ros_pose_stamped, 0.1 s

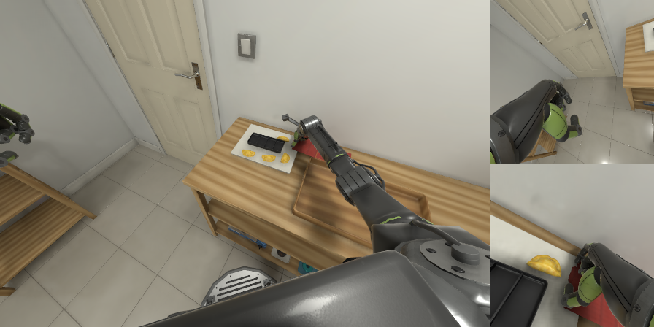R 657 -421 7, 11 15 -98, 75 -67 -2, 30, tips 16 16 107, 16 78 108, 6 44 74, -10 40 66, -21 39 60. L 402 331 376, 1 1 -100, -100 0 -1, 15, tips 17 -26 107, 18 -68 108, 6 -43 74, -10 -40 66, -22 -39 60. Base. Head -14 50. Camera 97 -18 595, 62 -16 -77, -24 -97 0
right_pose: {position: {x: 0.6574, y: -0.4214, z: 0.0068}, orientation: {x: -0.909, y: -0.406, z: -0.080, w: 0.046}}
right_gripper: {position: 0.0295}
right_thumb: {thumb_x: 0.0157, thumb_y: 0.0163, thumb_z: 0.1070}
right_index: {index_x: 0.0161, index_y: 0.0777, index_z: 0.1076}
right_middle: {middle_x: 0.0059, middle_y: 0.0438, middle_z: 0.0744}
right_ring: {ring_x: -0.0100, ring_y: 0.0401, ring_z: 0.0660}
right_little: {little_x: -0.0211, little_y: 0.0391, little_z: 0.0599}
left_pose: {position: {x: 0.4020, y: 0.3311, z: 0.3762}, orientation: {x: -0.706, y: 0.708, z: 0.000, w: 0.004}}
left_gripper: {position: 0.0148}
left_thumb: {thumb_x: 0.0173, thumb_y: -0.0257, thumb_z: 0.1065}
left_index: {index_x: 0.0175, index_y: -0.0676, index_z: 0.1077}
left_middle: {middle_x: 0.0063, middle_y: -0.0435, middle_z: 0.0744}
left_ring: {ring_x: -0.0098, ring_y: -0.0404, ring_z: 0.0658}
left_little: {little_x: -0.0216, little_y: -0.0390, little_z: 0.0598}
base: {forward: 0.0000, left: 0.0000, turn_left: 0.000}
head: {pan: -0.243, tilt: 0.872}

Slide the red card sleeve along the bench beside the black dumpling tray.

right_pose: {position: {x: 0.6564, y: -0.4217, z: 0.0056}, orientation: {x: -0.911, y: -0.402, z: -0.083, w: 0.043}}
right_gripper: {position: 0.0288}
right_thumb: {thumb_x: 0.0157, thumb_y: 0.0173, thumb_z: 0.1071}
right_index: {index_x: 0.0159, index_y: 0.0774, index_z: 0.1076}
right_middle: {middle_x: 0.0062, middle_y: 0.0439, middle_z: 0.0745}
right_ring: {ring_x: -0.0102, ring_y: 0.0398, ring_z: 0.0662}
right_little: {little_x: -0.0216, little_y: 0.0391, little_z: 0.0601}
left_pose: {position: {x: 0.4023, y: 0.3312, z: 0.3761}, orientation: {x: -0.706, y: 0.708, z: 0.000, w: 0.004}}
left_gripper: {position: 0.0146}
left_thumb: {thumb_x: 0.0174, thumb_y: -0.0254, thumb_z: 0.1068}
left_index: {index_x: 0.0175, index_y: -0.0677, index_z: 0.1078}
left_middle: {middle_x: 0.0063, middle_y: -0.0435, middle_z: 0.0745}
left_ring: {ring_x: -0.0100, ring_y: -0.0405, ring_z: 0.0656}
left_little: {little_x: -0.0213, little_y: -0.0391, little_z: 0.0595}
base: {forward: -0.0001, left: -0.0002, turn_left: 0.000}
head: {pan: -0.241, tilt: 0.872}
